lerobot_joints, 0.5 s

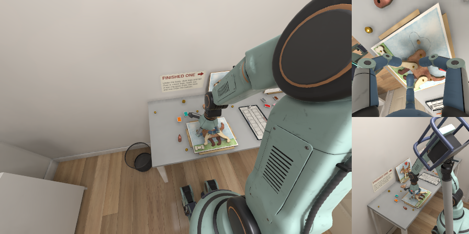R joints 4 11 131 1 29 56, 331 -27 72, 0 -1 -100, 48 -88 0, 40, tips 0 -28 133, 24 14 132, -24 14 133. Torso joints 228. Base. Camera 46 195 665, 57 -12 -81, -21 -98 0
{"j1.pos": 4.1, "j2.pos": 11.0, "j3.pos": 130.6, "j4.pos": 0.8, "j5.pos": 28.7, "j6.pos": 56.3, "grip.pos": 28, "thumb_x.pos": 0.0, "thumb_y.pos": -28.1, "thumb_z.pos": 132.8, "index_x.pos": 24.4, "index_y.pos": 13.9, "index_z.pos": 132.4, "middle_x.pos": -24.3, "middle_y.pos": 13.7, "middle_z.pos": 132.9, "t1.pos": 228.0, "forward.pos": 0.0, "left.pos": 0.0, "turn_left.pos": 0.0}

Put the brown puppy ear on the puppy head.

{"j1.pos": -11.5, "j2.pos": 12.7, "j3.pos": 128.0, "j4.pos": -4.0, "j5.pos": 29.8, "j6.pos": 113.4, "grip.pos": 28, "thumb_x.pos": 0.0, "thumb_y.pos": -28.1, "thumb_z.pos": 132.8, "index_x.pos": 24.4, "index_y.pos": 14.1, "index_z.pos": 132.3, "middle_x.pos": -24.1, "middle_y.pos": 13.7, "middle_z.pos": 132.9, "t1.pos": 228.0, "forward.pos": -0.1, "left.pos": -0.1, "turn_left.pos": 0.0}
